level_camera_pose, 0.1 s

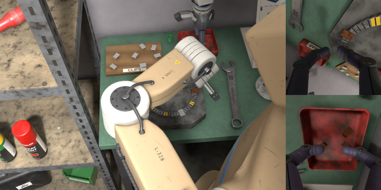R 144 860 790, 0 100 0, -7 0 100, 31, tips 0 -24 130, 0 24 130. L 116 820 601, 7 85 52, -79 37 -49, 14, tips 0 16 146, 0 -15 147. Base. Camera 896, -5 83 55, 100 6 0
R536715448500600500493500600031t500500500i500500500 L529705400507585552421537451014t500500500i500500500 B500500500

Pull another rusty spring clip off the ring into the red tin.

R535711446500600500497500600031t500499500i500500499 L529705400507585552421536451014
